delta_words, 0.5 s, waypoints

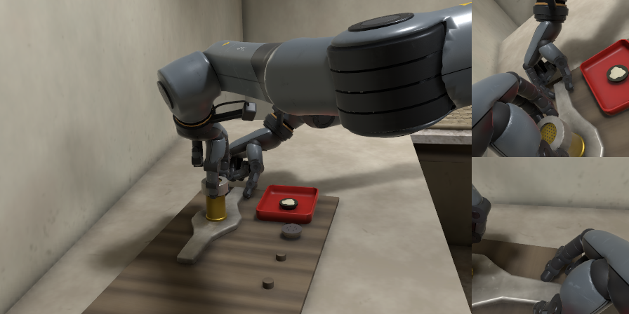R -15 406 927, -19 85 -50, -88 8 47, 14, tips 17 24 124, 25 65 124, 6 45 63, -14 43 56. L -49 342 813, -1 100 -1, -11 -1 -99, 38, tips 17 -19 123, 26 -73 124, 6 -74 124, -14 -42 56. Base. Camera 1230, -1 34 94, 100 4 0

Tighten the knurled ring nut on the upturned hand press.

R down 2 tipaway 0 close 14t504525493i498473488m500500500r500500500 L left 1 up 1 away 2 cw 31 tipright 1 close 15t500484497i499507499m500508498r500501500 B500500500
